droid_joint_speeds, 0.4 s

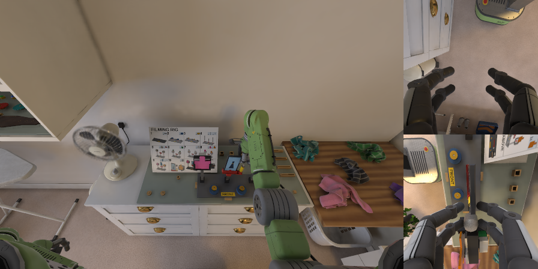R joints 2 11 61 38 126 139 125, 589 -215 260, 2 -1 -100, 100 -1 2, 21, tips 18 -18 147, 18 18 146, -18 19 147, -18 -20 147. L joints 72 7 0 108 115 154 52, 196 549 139, 0 0 -100, -99 -16 0, 59, tips 18 38 146, 18 -37 147, -18 -37 147, -18 37 147. Torso joints 838. Base. Camera 116 1 889, 72 0 -70, 0 -100 0

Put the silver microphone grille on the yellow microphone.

[0.00, -0.02, -0.22, 0.05, 0.24, -0.35, 0.24, 0.84, 0.000, 0.000, 0.000, 0.000, 0.000, 0.000, 0.000, 0.000, 0.000, 0.000, 0.002, 0.000, 0.00, 0.00, 0.00, 0.00, 0.01, -0.01, 0.01, 0.54, 0.000, 0.000, 0.000, 0.000, 0.000, 0.000, 0.000, 0.000, 0.000, 0.000, 0.000, 0.000, 0.001, 0.000, 0.000, 0.000]
